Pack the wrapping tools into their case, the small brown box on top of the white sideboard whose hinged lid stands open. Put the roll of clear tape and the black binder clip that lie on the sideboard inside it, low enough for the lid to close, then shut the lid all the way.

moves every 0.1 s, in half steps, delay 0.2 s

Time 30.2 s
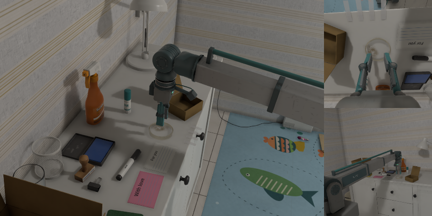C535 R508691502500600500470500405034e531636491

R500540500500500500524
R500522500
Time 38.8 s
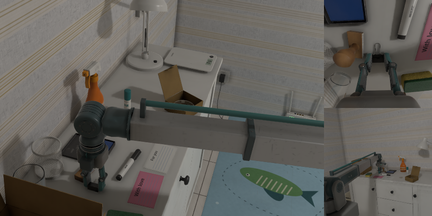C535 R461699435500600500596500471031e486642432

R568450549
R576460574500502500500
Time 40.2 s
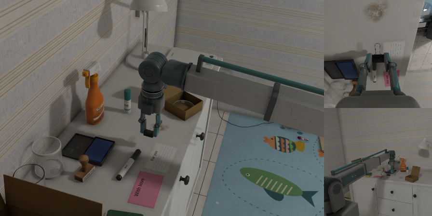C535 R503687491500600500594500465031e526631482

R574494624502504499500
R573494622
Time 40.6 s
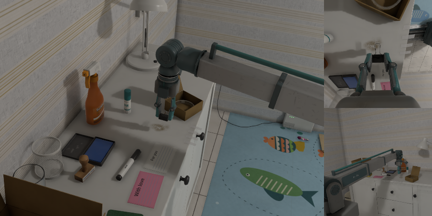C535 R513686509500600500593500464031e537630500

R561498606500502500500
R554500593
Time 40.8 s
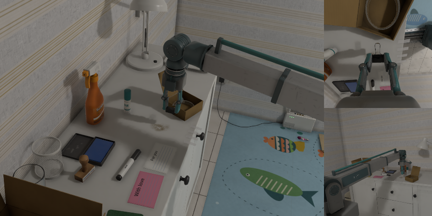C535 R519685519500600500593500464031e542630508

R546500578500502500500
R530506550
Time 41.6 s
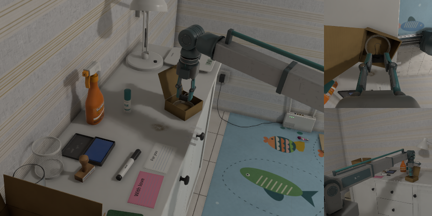C535 R529687536500600500593500462031e549631521

R501538502
R501556502
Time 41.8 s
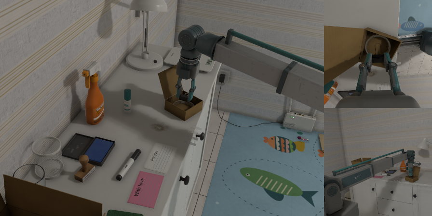C535 R529688536500600500593500462031e549631521

R500560500
R500552500
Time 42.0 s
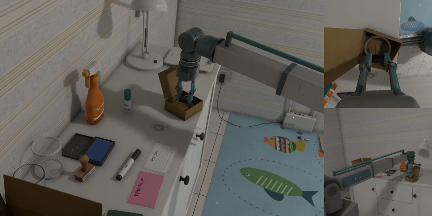C535 R529691536500600500593500462031e549635522

R500538500
R500522500
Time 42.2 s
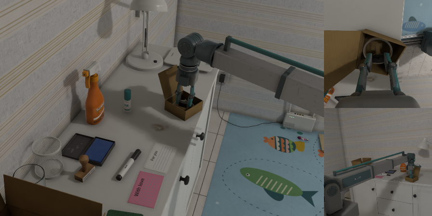C535 R529697536500600500593500462031e549639522

R500512500500500500510
R500506500500500500507
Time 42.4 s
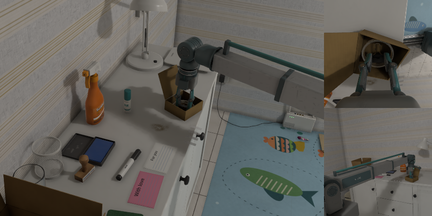C535 R529698536500600500593500462031e549641522

hold
hold
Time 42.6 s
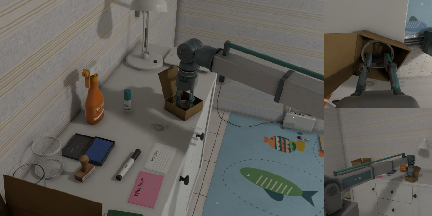C535 R529699536500600500593500462032e549642522

hold
hold
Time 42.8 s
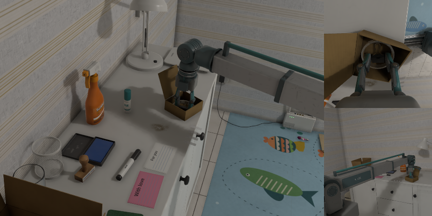C535 R529699536500600500593500462038e549642522

R501484502491506500500
R503466505481510504500
R511448516471516505500
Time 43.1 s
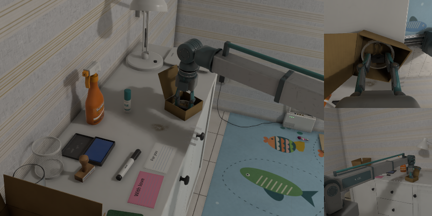C535 R529699536500600499592500462038e549642522

R521440525464518506500
R528438537458520507500
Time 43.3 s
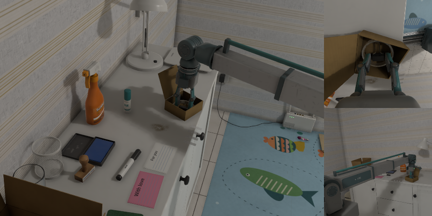C535 R530694538498599489590497457038e550639526

R532440549457522508496
R530444559454522507500
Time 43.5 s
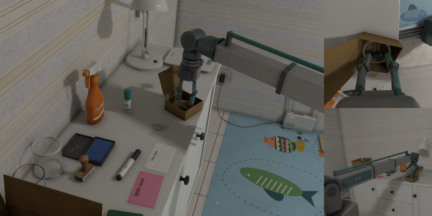C535 R532689541495597478588494452038e553635534

R527448565454524507492
R518452570454524507500
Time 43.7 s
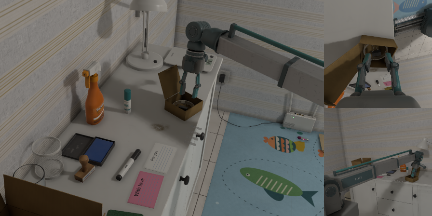C535 R535684546491594466585489448033e557632545

R510456572455524509495
R497460573455522509500
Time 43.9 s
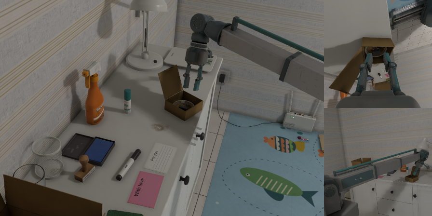C535 R536680551486588455581484444029e560631556

R483464569455522509497
R467470564457522508500
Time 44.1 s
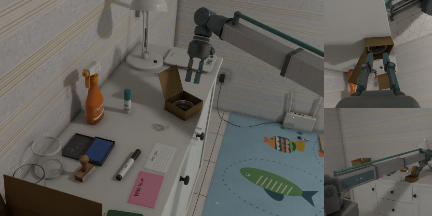C535 R536678556482583448579480441025e563631567

R456474557456522506500
R449474544457522508500
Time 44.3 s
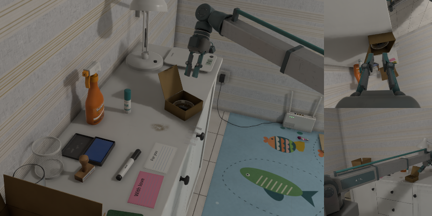C535 R534675561477576439575474439023e563633577

R448474534458522507500
R456470520463520507500
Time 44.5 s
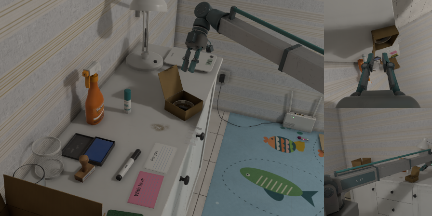C535 R530673565471567432572468438023e562635584

R465468508469516506500
R479476500478510505500
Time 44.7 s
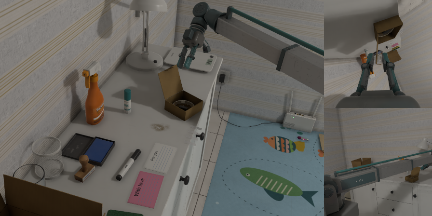C535 R526671567466559427569463438023e561638589

hold
hold
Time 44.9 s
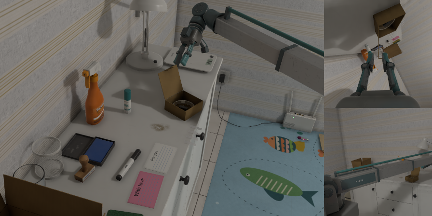C535 R524668568462552424567459439023e561638591

hold
hold
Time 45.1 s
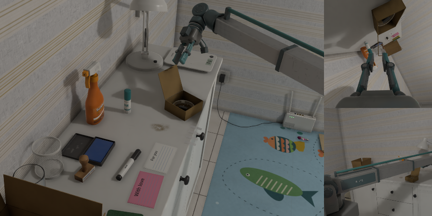C535 R523668567461551423567458439023e561639592

R490510483
R483520466
R478526457
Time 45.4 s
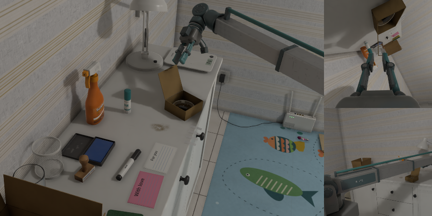C535 R523668567461550423567458439023e561639591

R481524462500500500478
R489516476
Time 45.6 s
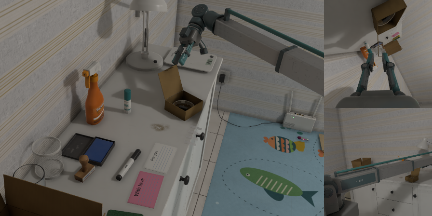C535 R522669564461550423567458439023e559641588

hold
R499504494503500501500
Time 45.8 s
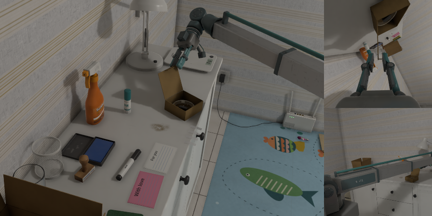C535 R520671561461550423567458439023e558643585

R503500496504500503500
R507496492510500510500
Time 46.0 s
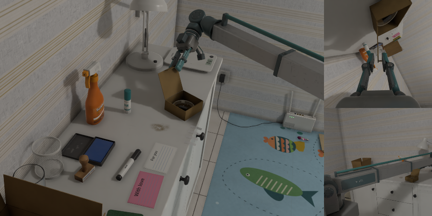C535 R520672560461550423567458439011e558643585

R514494488517500518500
R522490481524500526500
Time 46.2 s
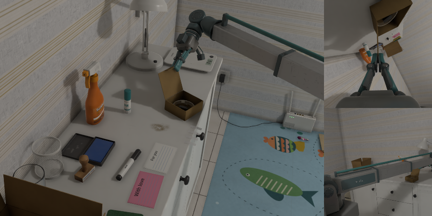C535 R520672560461551423568460438001e559642584

R528490475529500532500
R530492472533500534500
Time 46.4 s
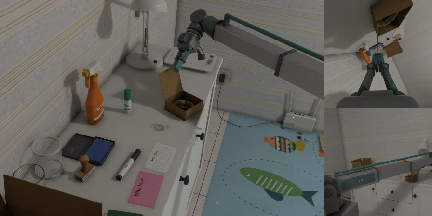C535 R521671559458553426570466437001e562641581

R530494472534500536500
R530498472535500538500
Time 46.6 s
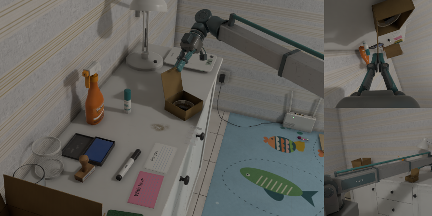C535 R524670557453554430572478434001e567639576

R530500472535500538500
R530504472535500538500
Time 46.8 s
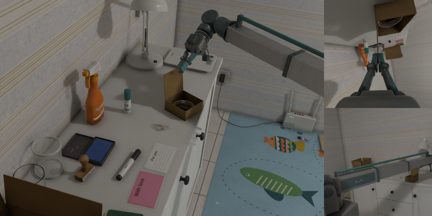C535 R527670554446556437574496433001e573638570

R530506472535500538500
R528510473534500536500
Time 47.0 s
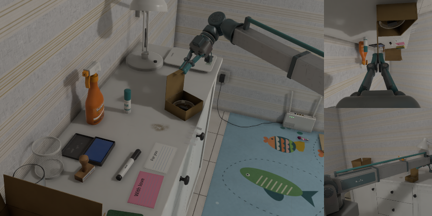C535 R529670552441555441574507433001e579639565

R528512473534500536500
R528516473534500536500
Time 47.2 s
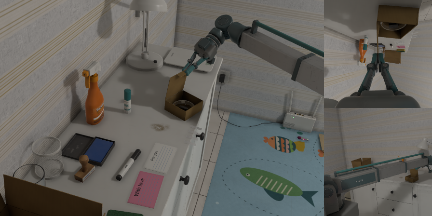C535 R531670550435554447572522434001e585640559

R527518474534500536500
R527522474534500536500
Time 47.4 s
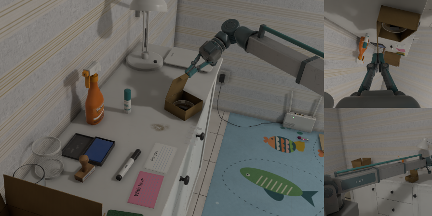C535 R533671548429552452569535437001e590642554

R525524475534500536510
R526526476534500536500
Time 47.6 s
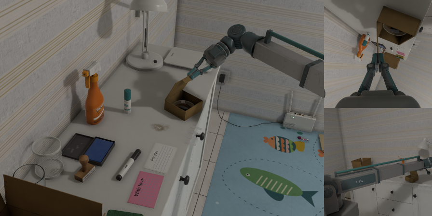C535 R536673546424549457565549441001e595645549

R526530476532502533530
R531538474518506511500
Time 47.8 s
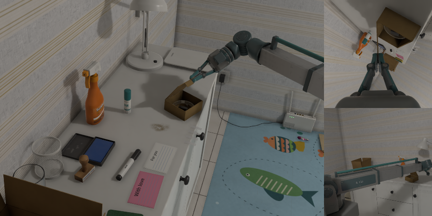C535 R538675543418543462557563448006e600649545

R536546466501510486529
R537552463489512465500
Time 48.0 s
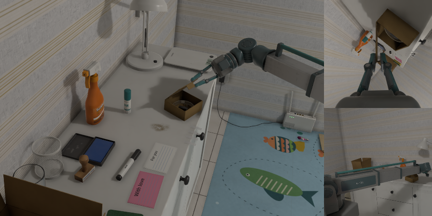C535 R540677542415540465552570452025e604653540

R533552465485514456500
R526550472484514454500
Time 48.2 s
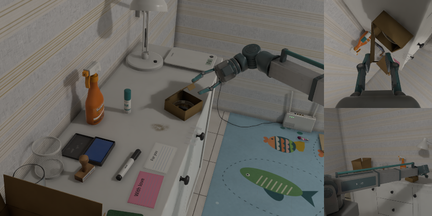C535 R543681539416544468554568450047e606654536

R519546480485512456500
R513540486488508463500
